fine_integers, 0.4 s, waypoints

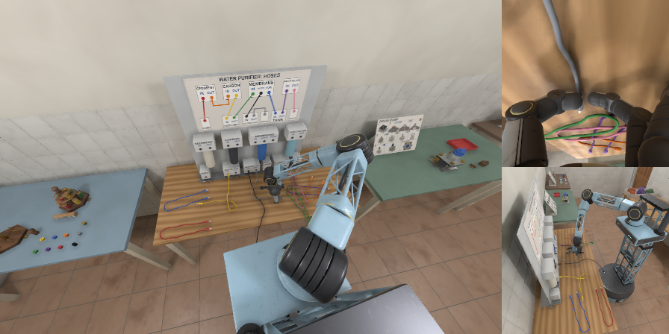R 562 -181 808, -5 -28 -96, 92 -38 6, 7, tips 0 -16 152, 30 125 157, 0 14 160, -30 125 157. Base. Head -16 50. Camera 13 183 1889, 62 -18 -77, -28 -96 0
56174,-18103,80791,24271,16186,-3007,659,0,-1623,15185,3034,12487,15686,0,1366,15982,-3034,12502,15658,0,0,0,-2789,8726

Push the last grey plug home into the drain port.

56089,-18412,80170,24274,16168,-2946,79,0,-1659,15777,3034,12422,15679,0,730,15985,-3034,12445,15636,19,0,2,-2784,8724
